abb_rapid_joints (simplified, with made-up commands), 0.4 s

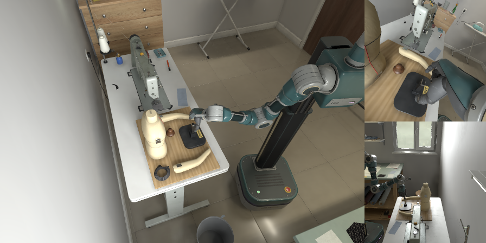R joints -14 9 83 113 -24 -103 82, -35 -607 133, 3 -25 -97, -97 -22 3, 49, tips 15 3 124, 15 90 126, 6 44 74, -10 40 66, -21 39 59. Torso joints 757. Base. Camera 729 -730 1102, -63 5 -78, 7 100 1
MoveAbsJ [-13.7,9.4,82.7,113.3,-23.6,-103.3,82.4], v10, fine, tool0;
g_MoveTo 48.6;
Set_thumb [15.1,3.1,124.2];
Set_index [15.0,89.9,125.5];
Set_middle [6.4,43.5,74.0];
Set_ring [-9.7,40.2,65.8];
Set_little [-21.4,39.1,59.3];
Set_torso [757.1];
Set_base [0.0,0.0,0.0];

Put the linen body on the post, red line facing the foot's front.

MoveAbsJ [-13.8,10.7,83.4,115.7,-23.6,-106.5,80.4], v60, fine, tool0;
g_MoveTo 48.2;
Set_thumb [14.8,4.0,124.2];
Set_index [15.1,89.7,125.4];
Set_middle [6.5,43.6,73.5];
Set_ring [-9.8,40.2,66.0];
Set_little [-21.2,39.1,58.7];
Set_base [0.0,0.1,0.0];
